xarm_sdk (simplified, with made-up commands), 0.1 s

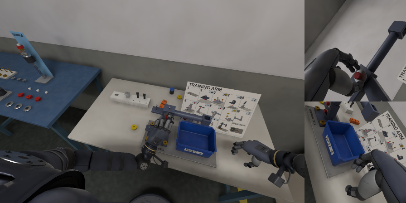R 431 -280 203, 0 0 -100, 71 71 0, 41, tips 15 18 124, 23 75 125, 6 75 126, -10 40 66, -21 39 60. L 473 74 278, 100 5 1, -1 46 -89, 27, tips 15 -26 125, 24 -67 125, 6 -69 125, -10 -41 64, -22 -39 57. Base. Head 19 48. Camera 125 26 790, 63 22 -75, 33 -94 0
right.set_servo_cartesian([431.4, -280.2, 202.8, 179.9, 0.1, 135.1])
right.set_gripper_position(366)
right.move_thumb(15.2, 18.3, 124.5)
right.move_index(23.4, 74.5, 125.3)
right.move_middle(5.9, 74.6, 125.7)
right.move_ring(-9.8, 40.2, 66.2)
right.move_little(-21.5, 39.0, 59.6)
left.set_servo_cartesian([472.6, 73.5, 278.1, -89.2, 27.1, -86.9])
left.set_gripper_position(239)
left.move_thumb(15.1, -26.2, 124.7)
left.move_index(23.8, -67.2, 125.3)
left.move_middle(6.0, -69.2, 125.1)
left.move_ring(-10.0, -41.0, 64.0)
left.move_little(-21.6, -39.2, 56.9)
base.move(0.0, 0.0, 0.0)
head.move(19.3, 48.4)

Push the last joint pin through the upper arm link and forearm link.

right.set_servo_cartesian([431.0, -280.2, 203.1, 179.9, 0.1, 135.1])
right.set_gripper_position(364)
right.move_thumb(15.9, 18.2, 124.4)
right.move_middle(6.2, 75.0, 125.8)
right.move_ring(-9.9, 40.2, 66.8)
right.move_little(-21.3, 39.1, 59.7)
left.set_servo_cartesian([456.3, 71.9, 278.0, -89.1, 27.1, -86.9])
left.set_gripper_position(222)
left.move_thumb(15.0, -26.4, 124.7)
left.move_index(23.8, -67.9, 125.3)
left.move_middle(6.6, -67.1, 125.2)
left.move_ring(-10.0, -41.0, 66.0)
left.move_little(-21.6, -39.2, 58.9)
base.move(0.1, 0.0, 0.0)
